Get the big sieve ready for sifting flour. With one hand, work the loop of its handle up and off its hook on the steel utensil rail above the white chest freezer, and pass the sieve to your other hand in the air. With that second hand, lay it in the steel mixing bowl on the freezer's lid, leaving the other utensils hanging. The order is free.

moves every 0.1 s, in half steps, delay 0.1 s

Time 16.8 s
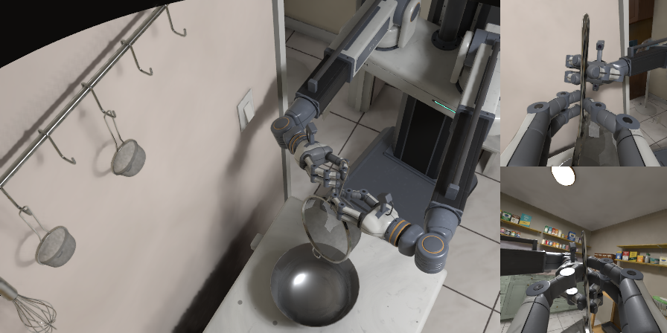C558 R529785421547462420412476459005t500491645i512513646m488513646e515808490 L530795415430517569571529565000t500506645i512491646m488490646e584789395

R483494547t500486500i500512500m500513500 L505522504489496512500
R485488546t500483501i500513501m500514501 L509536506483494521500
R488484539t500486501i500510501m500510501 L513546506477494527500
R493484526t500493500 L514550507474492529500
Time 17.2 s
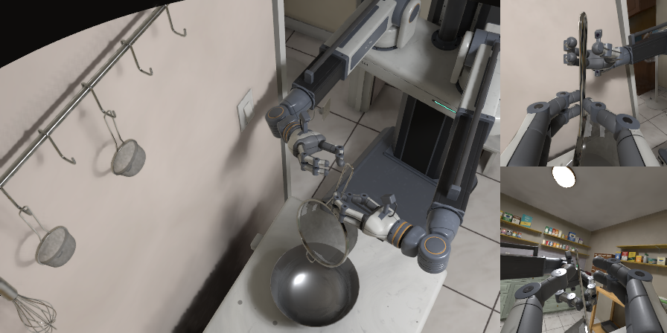C558 R526784429547462420412476459029t500478646i512523646m488523646e513808496 L531801415426515566565542563000t500506645i512491646m488490646e586793397

R497488517 L516552509474492529500
R499492510 L516552509476492528500
L514554507476492528500
L514554507475492531500
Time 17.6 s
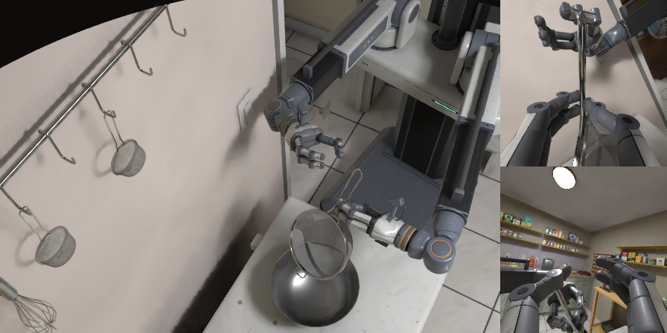C558 R525782432547462420412476459035t500473645i512525646m488525646e512806500 L534814416419509558548568556000t500506645i512491646m488491646e594809403

L514552510475494531500
L513552508474494529500
L513554508476492528500
L513554506476492528500
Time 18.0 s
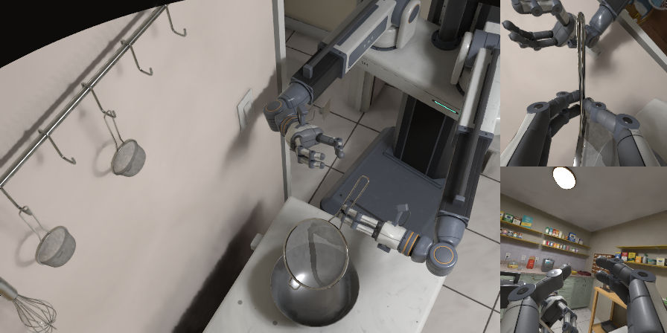C558 R525782432547462420412476459035t500473645i512525646m488525646e512806500 L536824417416501554531583546000t500506645i512491646m488491646e597819406

L512554507474492529500
L511554505474492529500
L509554506476492528500
L508550504476492528500
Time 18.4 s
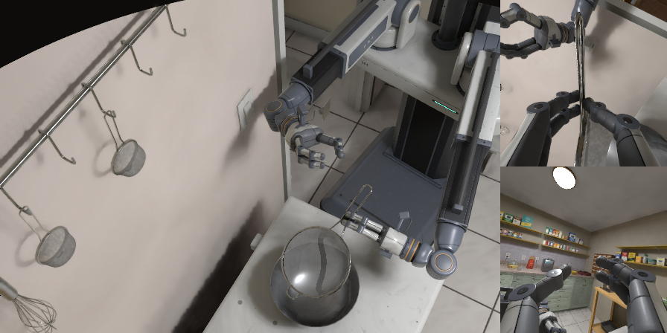C558 R525782432547462420412476459035t500473645i512525646m488525646e512806500 L539837418413491549507595530000t500506645i512490646m488491646e601838410

L506546506477494527500
L503538505481496522500
L501526504486496514500
L499512503
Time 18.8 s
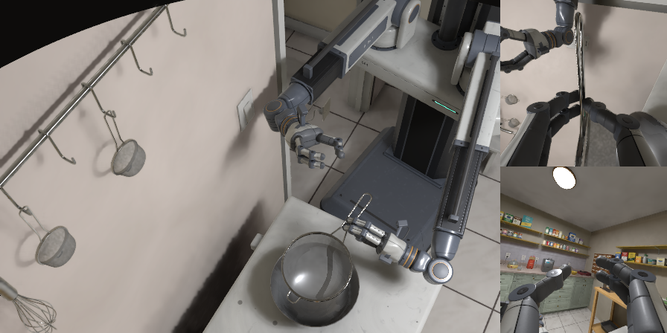C558 R525782431547462420412476459035t500473645i512525646m488525646e512806500 L539845418414483548490598517000t500506645i512490646m488491646e601849411

hold
hold
hold
L502526503t500475484i500523487
L503556505503500498500
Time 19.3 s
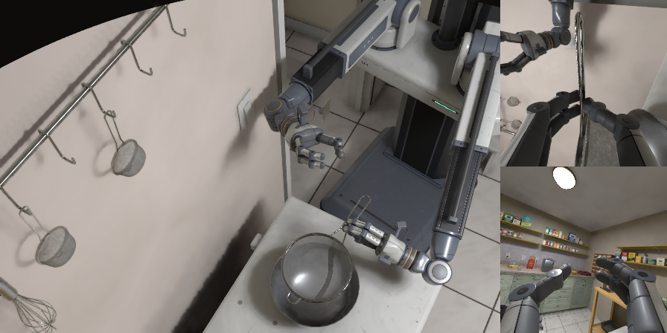C558 R525782432547462421412476459035t500473645i512525646m488525646e512806500 L539846418414483547490598516000t500506645i512490646m488491646e601851411

L502580506505500497500
L502588506505500497500
L501586504505500497500
L502574503
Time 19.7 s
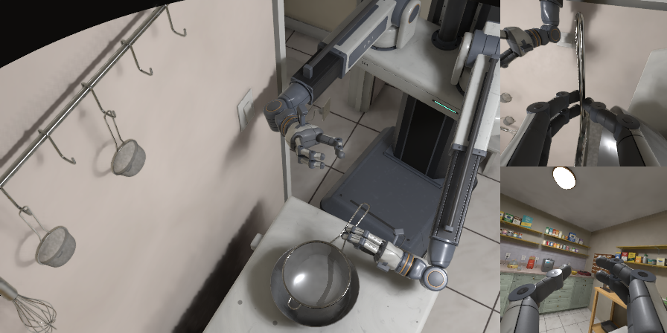C558 R525782432547462420412476459035t500473645i512525646m488525646e512806500 L539864419413483547492598519000t500506645i512490646m488491646e601866412

L502552503501500497500
L502532503
L499512503
hold
